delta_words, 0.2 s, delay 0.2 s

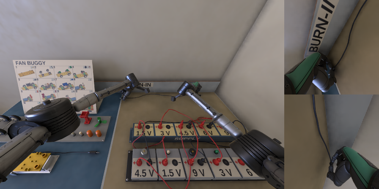R 381 444 517, 80 59 -8, 10 0 100, 2, tips 18 34 107, 19 56 108, 6 45 63, -10 43 56, -22 42 51. L -128 471 516, -47 87 -13, 4 -13 -99, 2, tips 17 -34 106, 19 -57 108, 7 -44 67, -9 -40 60, -21 -40 54. Base. Head 0 31. Camera 473, 0 64 76, 100 0 0

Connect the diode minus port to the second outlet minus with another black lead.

R right 0 close 2t501511494i502489494m500500500r500500500l501500501 L left 1 up 2 away 1 tipaway 3 cw 2 tipleft 17 close 2t501495498i501506497m500499498r499498497l500499499 B500500500
